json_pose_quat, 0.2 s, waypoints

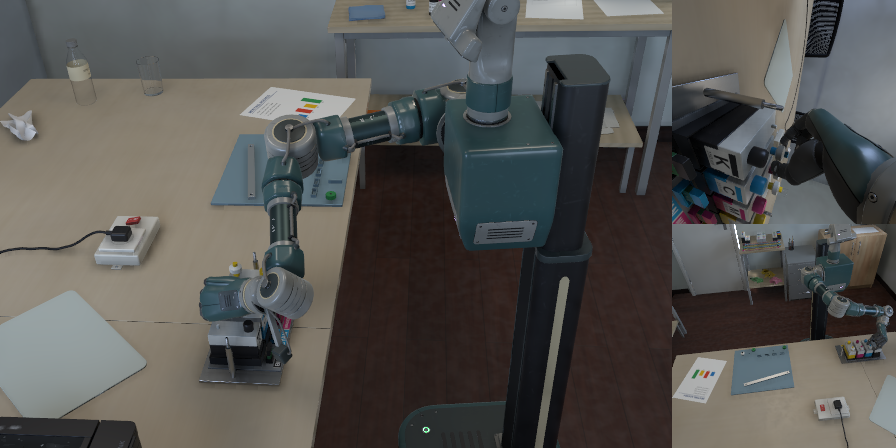R 540 76 853, 15 -80 -58, 98 18 1, 18, tips 15 24 125, 15 69 126, 7 45 64, -10 42 57, -22 41 51. Base. Camera 311 1151 1768, 1 -82 -57, -100 3 -5
{"arm": {"position": [0.540, 0.076, 0.853], "rotation": [0.354, 0.569, 0.683, -0.291], "gripper": 0.018, "thumb": [0.015, 0.024, 0.125], "index": [0.015, 0.069, 0.126], "middle": [0.007, 0.045, 0.064], "ring": [-0.010, 0.042, 0.057], "little": [-0.022, 0.041, 0.051]}, "base": [0.000, 0.000, 0.000]}

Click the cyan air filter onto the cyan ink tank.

{"arm": {"position": [0.539, 0.076, 0.853], "gripper": 0.020, "thumb": [0.015, 0.022, 0.125], "index": [0.015, 0.071, 0.126], "middle": [0.007, 0.045, 0.070], "ring": [-0.010, 0.040, 0.062], "little": [-0.022, 0.041, 0.056]}}
